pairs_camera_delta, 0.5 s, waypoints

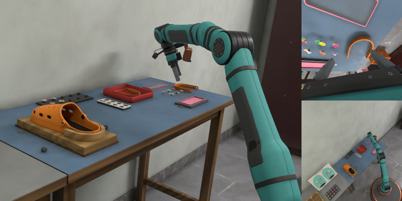R 140 -124 1770, 33 92 23, 12 -28 95, 110. Base. Camera 442, 9 -95 -28

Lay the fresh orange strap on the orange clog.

position x=+36 y=+11 z=+34 rotation rx=-1.9 ry=+19.5 rz=+8.7 | base forward=+0 left=+0 turn_left=+0.0
